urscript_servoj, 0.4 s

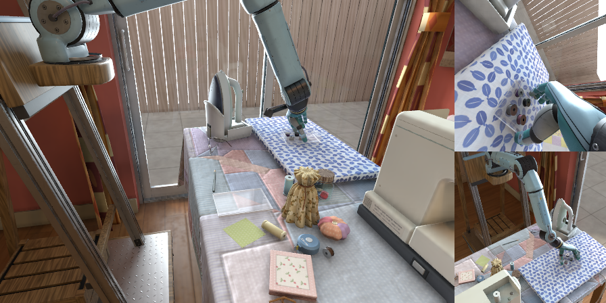R joints 7 68 3 84 -90 -33 1, 914 -7 55, 45 -6 -89, 14 99 0, 84, tips 16 -2 124, 21 97 125, 4 97 125, -13 91 121, -28 92 108. Torso joints 740. Camera 437 -851 431, 20 87 -44, 98 -21 1
servoj([0.1149, 1.1876, 0.0556, 1.4712, -1.5700, -0.5796, 0.0206])
rq_move(33)
set_thumb([0.016, -0.002, 0.124])
set_index([0.021, 0.097, 0.125])
set_middle([0.004, 0.097, 0.125])
set_ring([-0.013, 0.091, 0.121])
set_little([-0.028, 0.092, 0.108])
set_torso([0.740])

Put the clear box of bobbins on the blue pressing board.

servoj([0.1140, 1.1890, 0.0553, 1.4704, -1.5686, -0.5762, 0.0225])
rq_move(15)
set_thumb([0.015, -0.007, 0.124])
set_index([0.021, 0.101, 0.125])
set_middle([0.004, 0.102, 0.125])
set_ring([-0.013, 0.096, 0.121])
set_little([-0.028, 0.096, 0.107])
